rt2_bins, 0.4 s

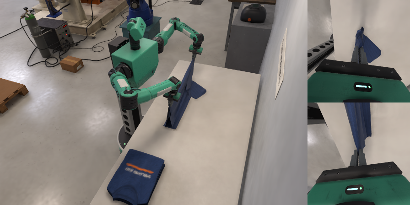R 439 -130 248, -15 -3 -99, 97 19 -15, 4. L 303 478 250, -15 -2 -99, 97 19 -15, 4. Base. Camera 1110 -1150 1429, -46 57 -69, 81 58 -7

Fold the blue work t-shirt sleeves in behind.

0 146 131 117 127 132 128 241 146 131 116 127 132 128 243 128 128 128
